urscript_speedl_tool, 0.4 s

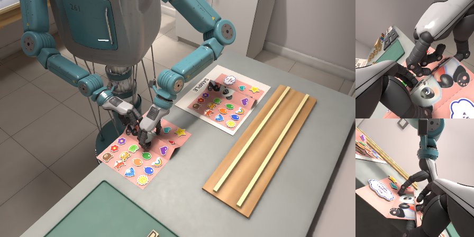R -154 758 661, 40 87 -29, 70 -50 -52, 29, tips 16 17 107, 16 78 108, 6 43 74. L -97 765 617, 0 100 0, 59 0 81, 59, tips 15 -7 124, 21 -80 125, 4 -82 125. Base. Camera 781, 0 73 68, 100 0 0

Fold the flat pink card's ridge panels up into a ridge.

speedl(in_tool([-0.001, -0.037, -0.020, 0.00, 0.00, 0.00]), a=5) # right
rq_move(177) # right
set_thumb([0.000, 0.000, 0.000]) # right
set_index([0.000, 0.000, 0.000]) # right
set_middle([0.000, 0.000, 0.000]) # right
speedl(in_tool([0.000, 0.000, 0.000, 0.00, 0.00, 0.00]), a=5) # left
rq_move(138) # left
set_thumb([0.000, 0.000, 0.000]) # left
set_index([0.000, 0.000, 0.000]) # left
set_middle([0.000, 0.000, 0.000]) # left
set_base([0.000, 0.000, 0.000])
